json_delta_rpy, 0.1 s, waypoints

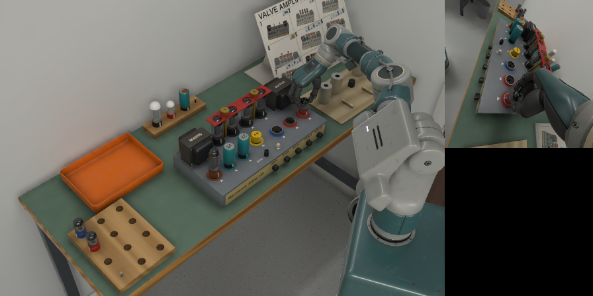R 316 -696 114, -1 2 -100, 76 65 1, 27, tips 14 25 124, 24 67 125, 5 66 125, -10 43 56, -22 42 51. Base. Camera 151 604 1175, 23 -67 -70, -95 -32 0

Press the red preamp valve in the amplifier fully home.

{"arm": {"position": {"x": 0.2, "y": -0.1, "z": 18.6}, "grip": 0.37, "thumb": {"thumb_x": 0.5, "thumb_y": -3.8, "thumb_z": 0.0}, "index": {"index_x": 0.0, "index_y": 4.5, "index_z": -0.1}, "middle": {"middle_x": 0.0, "middle_y": 6.5, "middle_z": 0.0}, "ring": {"ring_x": 0.0, "ring_y": -1.6, "ring_z": 5.8}, "little": {"little_x": 0.5, "little_y": -1.6, "little_z": 4.7}}, "base": {"forward": -0.1, "left": 0.0, "turn_left": 0.0}}
